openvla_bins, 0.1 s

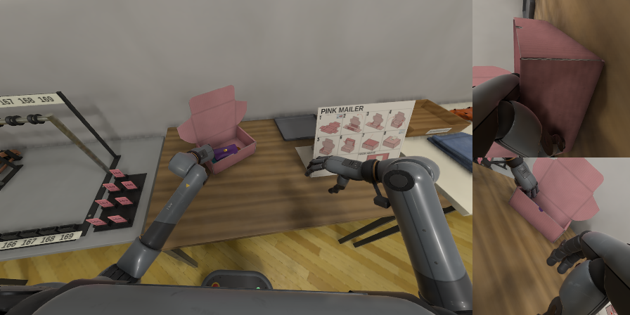R 292 80 544, -12 55 83, -68 -66 33, 73, tips 17 2 123, 28 92 125, 6 91 125, -17 91 121. L -157 -7 746, -36 -1 93, -84 44 -32, 12, tips 17 -32 124, 25 -60 125, 6 -61 125, -14 -61 121. Base. Head 2 49. Camera 1381, 0 -65 -76

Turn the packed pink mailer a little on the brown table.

128 128 128 128 128 128 194 128 128 128 128 128 128 128 128 128 128 128 128 128 129 129 128 128 128 0 127 135 132 129 125 130 128 128 129 128 129 128 128 128 128 128 128
